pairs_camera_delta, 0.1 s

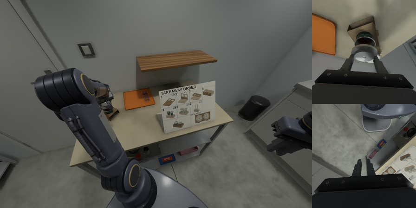R 394 150 341, 0 71 70, -87 -35 35, 14. L -371 -10 759, -34 31 89, -81 40 -44, 59. Base. Camera 664, 0 -71 -70

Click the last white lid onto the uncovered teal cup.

R: position x=+0 y=+0 z=+0 | L: position x=+3 y=+10 z=+11 rotation rx=-2.0 ry=-1.9 rz=+1.9 grip=-3 | base forward=+0 left=+0 turn_left=+0.0
